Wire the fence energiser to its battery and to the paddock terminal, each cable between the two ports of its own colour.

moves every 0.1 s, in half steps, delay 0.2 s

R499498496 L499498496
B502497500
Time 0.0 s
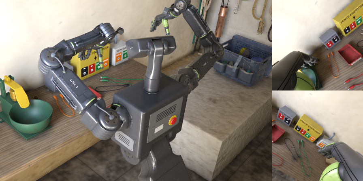C533 R548680672499600500429499570096t515488623i521606624m504606625r487607622l472604602e614686638 L466697611500600501571501430096t515512623i521394624m504394625r487393622l472396602e433660536

B506491501
B511481502
B516472502
B521463503
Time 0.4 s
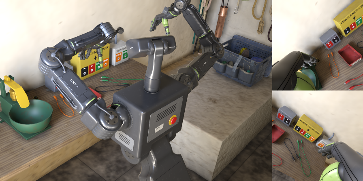C533 R548679673499600500429499570096t515488623i521606624m504606625r487607622l472604602e614686640 L466697613500600501571501430096t515512623i521394624m504394625r487393622l472396602e433660538

R505502509 B526457503
B529451504
B531448504
L499498498 B532446505
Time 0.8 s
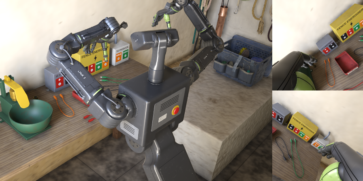C533 R552680693499600500428499570096t515488623i521606624m504606625r487607622l472604602e618687657 L471697632500600501572501430096t515512623i521394624m504394625r487393622l472396602e438660554

B533446505
B532447504
B529451504
B526456504
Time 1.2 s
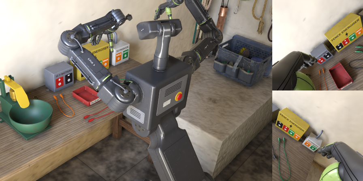C533 R556680721499600500427500569096t515488623i521606624m504606625r487607622l472604602e622686684 L476697658500600500573500431096t515512623i521394624m504394625r487393622l472396602e444660579

B523461503
B519468502
B513477502
B508487501
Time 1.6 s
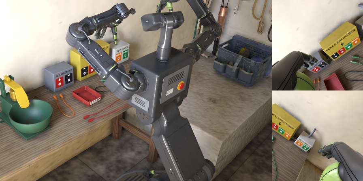C533 R559680742499600500427500568096t515488623i521606624m504606625r487607622l472604602e626686708 L480697678500600500573500432096t515512623i521394624m504394625r487393622l472396602e448660599

hold
hold
hold
hold
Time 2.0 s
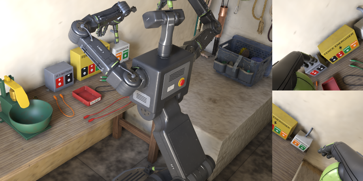C533 R560680747499600500426500568096t515488623i521606624m504606625r487607622l472604602e627686716 L480697684500600500574500432096t515512623i521394624m504394625r487393622l472396602e449660606

hold
hold
hold
hold
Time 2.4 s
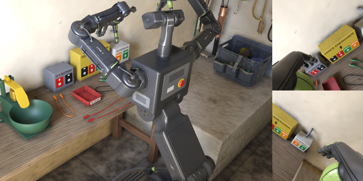C533 R560680747499600500426500568096t515488623i521606624m504606625r487607622l472604602e627686715 L480697683500600500574500432096t515512623i521394624m504394625r487393622l472396602e450660607

hold
hold
hold
Ri499500500m500490500r500497501
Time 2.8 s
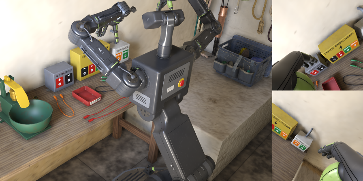C533 R560680747499600500426500568096t515488623i521606624m504606625r487607622l472604602e627686715 L480697683500600500574500432096t515512623i521394624m504394625r487393622l472396602e450660607

Ri497500500m500466493r500476499l501488505
Ri495500500m501445471r501442481l505457504
Ri495500500m502452457r502441455l507438480
Rm501475462r503464451l505451456
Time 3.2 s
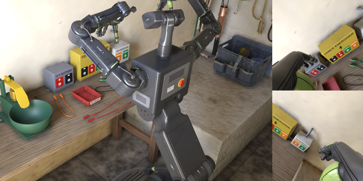C533 R560680747499600500426500568090t515488623i519606624m504581622r487589622l473596606e627686715 L480697683500600500574500432096t515512623i521394624m504394625r487393622l472396602e450660607

Rl503479459
Rm501498493
Rm501499495l500502493
Rt500503501i500494501r500501495l500501495
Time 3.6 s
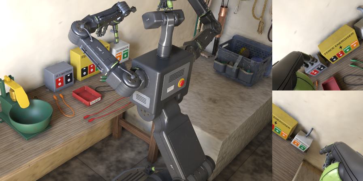C533 R560680747499600500426500568072t515488623i515605624m506544578r490540571l479538566e627686715 L480697683500600500574500432096t515512623i521394624m504394625r487393622l472396602e450660607

R492506494500502500500t500512502i500483502 L494500487
R483518490498506501500t500511501i500484501r500500497 L484502473502498499500
R465538485499510502500t500512500i500487500 L470506450501494498500
R447556479497514503500t500509500i500489500 L456510429503492497500
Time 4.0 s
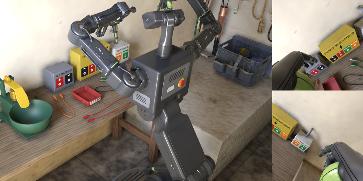C533 R559681747499600500427500569058t515495625i515593625m507543574r490541566l479539560e627686715 L480697682500600500574501432096t515512623i521394624m504394625r487393622l472396602e449660606

R435572474497518503500t500511500i500487500 L445514411503490497500
R428580472497520505500t500512500i500488500 L438516403503488497500e457522402
R426584473497522505500t500510500i500488500 L437516399503488495500e462526392
R426586473495522505500t500510500i500495500 L437516399503488495500e467534387
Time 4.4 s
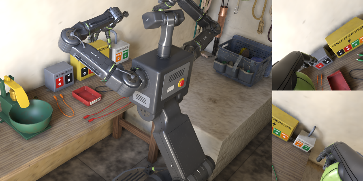C533 R547694743497600498436500577037t515508625i515577625m507543574r490540566l479539559e626688716 L470700666502600503578501437096t515512623i521394624m504394625r487393622l472396602e441664593

R426584473496522507500t500509500i500496500 L437516399503490497500e476542382
R426584473498522507500t500506500i500499500 L437516399503490497500e488546379
R426584473497522505500t500508498i501488497m500500499r500500499 L437516399503488497500
R426584473498522507500t500502500i500499500m500501500r500501500e430470525 L437516399505488496500
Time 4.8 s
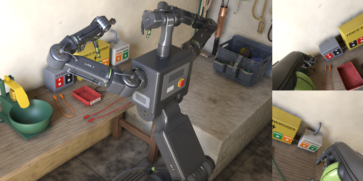C533 R530713738493600496449500586021t515521625i515569625m507543574r490540566l479539559e621687719 L456704645504600507583500444096t515512623i521394624m504394625r487393622l472396602e434671568

R426584473498522507500t501510498i501492498m500500499r500500499e418476527 L437518399505488496500
R426582473498522507500t500500501i500505501m500500501r500500501e406484528 L439516399503488497500
R426584473498522507500i499504501e395492525 L439516399503490497500
R427584474498524507500t499497501 L438516401503490497500
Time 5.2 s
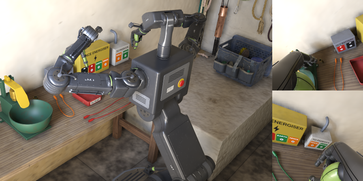C533 R513732732488599495464500593010t516528624i516563624m507543573r490540566l479539559e606682725 L442708624506599511588500452096t515512623i521394624m504394625r487393622l472396602e436683540

R427584476498524507500 L441516406504488499500
R427582476500522506500 L448514415504490499500
R429584476500522506500 L462510436504492499500
R432582477500520506500e394542492 L476504459502494499500
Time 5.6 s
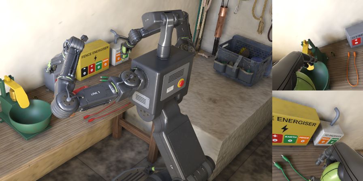C533 R496751727483598496480500598015t515526625i515568625m507543575r490540567l479539559e582682729 L429712603507599515591500459096t515512623i521394624m504394625r487393622l472396602e448696518

R441576483500516506500e411540487 L490500480
R455566487500514506500e432538486
R473548491
R488530495
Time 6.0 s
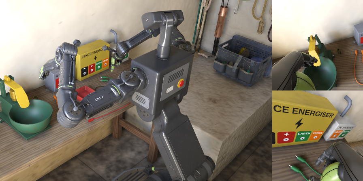C533 R481768722479598498493500600015t515526625i515568625m507543575r490540567l479539559e559691728 L424713595507598516592500462096t515512623i521394624m504394625r487393622l472396602e456701511

R498510499 L504496501
R502502501
R502498501500502500500
hold
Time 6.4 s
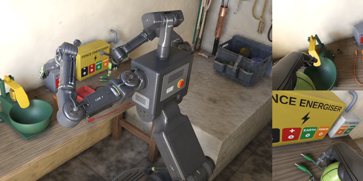C533 R478774721478597499495500600015t515526625i515568625m507543575r490540567l479539559e553696726 L424713595507598516592500462096t515512623i521394624m504394625r487393622l472396602e456701511

R502498499
hold
L504496501
R504496501 L506494500
hold
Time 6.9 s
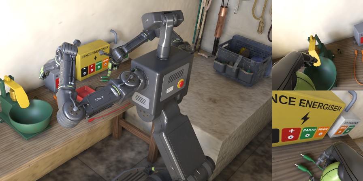C533 R478774721478597499496500600015t515526625i515568625m507543575r490540567l479539559e553696726 L424714595507598516592500462096t515512623i521394624m504394625r487393622l472396602e456701511

hold
R504498499
hold
R501502502
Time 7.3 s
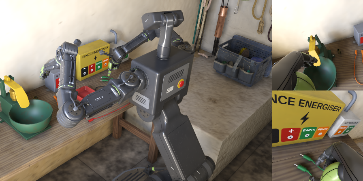C533 R478774721478597499496500600015t515526625i515568625m507543575r490540567l479539559e553696726 L425713595507598516592500462096t515512623i521394624m504394625r487393622l472396602e455701511

R495508504
R489520505
R482536509
R478546510
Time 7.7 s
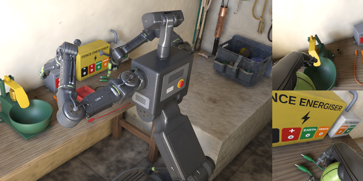C533 R477776722478597499496500600015t515526625i515568625m507543575r490540567l479539559e553697726 L425713595507598516592500462096t515512623i521394624m504394625r487393622l472396602e455701511

R480546510501502502500
R487536506e481520491 L504498501
R495522504
R501510502
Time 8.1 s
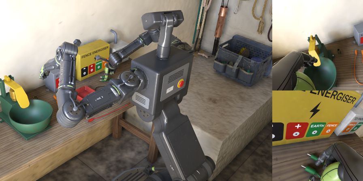C533 R472785724478597499497500600015t515526625i515568625m507543575r490540567l479539559e548703724 L424713595507598516592500462096t515512623i521394624m504394625r487393622l472396602e455701511

R502504499500500500500
hold
hold
hold
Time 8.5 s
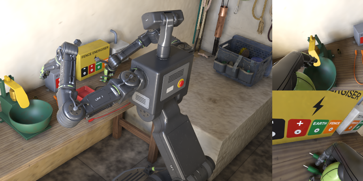C533 R472788724477597499497500600015t515526625i515568625m507543575r490540567l479539559e546705723 L425713595507598516592500462096t515512623i521394624m504394625r487393622l472396602e456701511

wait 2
R504500501
R504504501
R502508499
R502508499
R502508499
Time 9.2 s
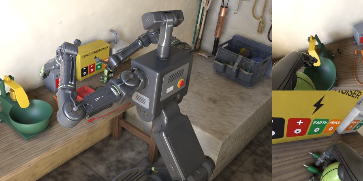C533 R472789724477597499497500600015t515526625i515568625m507543575r490540567l479539559e546705723 L425713595507598516592500462096t515512623i521394624m504394625r487393622l472396602e456701511

R502498499
hold
hold
R502498501
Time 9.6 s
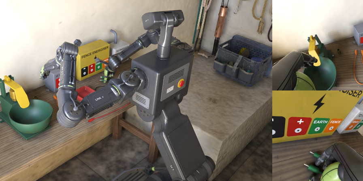C533 R472789724478597499497500600015t515526625i515568625m507543575r490540567l479539559e546706723 L425713595507598516592500462096t515512623i521394624m504394625r487393622l472396602e455701511

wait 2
Rt500507500i500495500
hold
Rt500506500i500494500
R502500499t500505500i501494500
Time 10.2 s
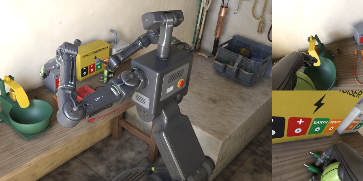C533 R472789724477597499497500600011t515529625i515566626m507543575r490540567l479539559e546706723 L425713595507598516592500462096t515512623i521394624m504394625r487393622l472396602e455701511

Rt500505500i501494500
Rt500505500i501494500
Rt500502499i500498499
Rt501509497i502491497m500500499r500500498
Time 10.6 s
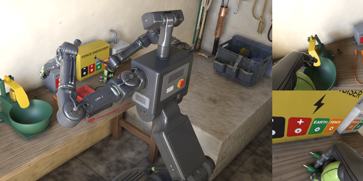C533 R472789724477597499497500600002t515534625i516560626m507543575r490540567l479539559e546706723 L425713595507598516592500462096t515512623i521394624m504394625r487393622l472396602e455701511

Rt502518493i503483493m500500497r500500497l501500498
Rt503524490i504478490
Rm500500497r500500497l501501497
Rt502522491m500500497r500500497
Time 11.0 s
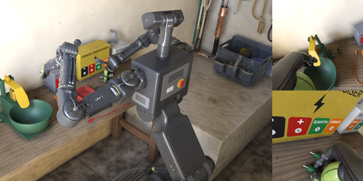C533 R472789724477597499497500600000t515536624i516558625m507543573r490540564l479539558e546706723 L425713595507598516592500462096t515512623i521394624m504394625r487393622l472396602e455701511

Rm500500497r500500497l500500497
Rm500500497r500500497l500500498
hold
Ri504479491m500500497r500501497l500501498
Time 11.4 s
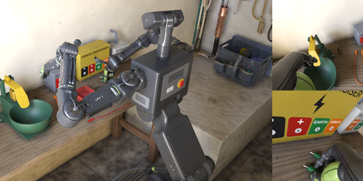C533 R472789724477597499497500600000t515536624i516557625m507544569r490540561l479539555e546706723 L425713595507598516592500462096t515512623i521394624m504394625r487393622l472396602e455701511

hold
Rm500500497l500501498
Rm500500497r499501498
hold
Rm500501498l500501499
